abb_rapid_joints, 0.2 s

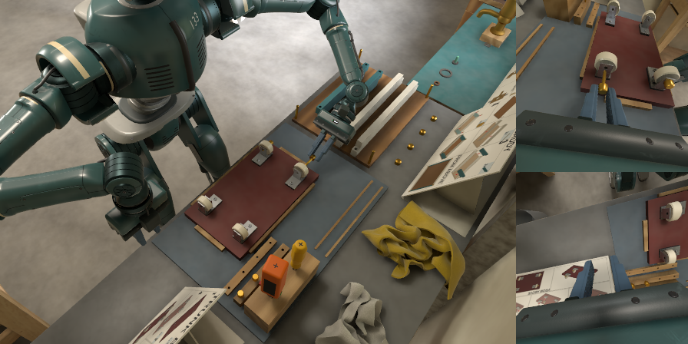R joints 92 77 -86 130 -86 95 -128, 335 -303 199, 0 -1 -100, -2 100 -1, 28. L joints 59 66 -87 94 141 -51 83, 418 203 62, 1 -84 -54, -100 -1 0, 15. Torso joints 403. Base. Camera 754 -457 963, -37 45 -81, 75 66 2
T_ROB_R: MoveAbsJ [92.3,77.4,-86.2,129.9,-86.2,94.6,-128.3], vmax, fine, tool0;
T_ROB_R: g_MoveTo 27.9;
T_ROB_L: MoveAbsJ [58.5,65.7,-87.0,94.3,141.3,-50.7,83.5], vmax, fine, tool0;
T_ROB_L: g_MoveTo 14.7;
Set_torso [403.3];
Set_base [0.0,0.0,0.0];

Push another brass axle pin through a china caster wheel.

T_ROB_R: MoveAbsJ [92.2,77.4,-86.3,129.9,-86.3,94.5,-128.3], vmax, fine, tool0;
T_ROB_L: MoveAbsJ [60.0,65.0,-89.2,94.7,142.1,-49.5,82.8], vmax, fine, tool0;
T_ROB_L: g_MoveTo 8.0;
Set_torso [404.3];
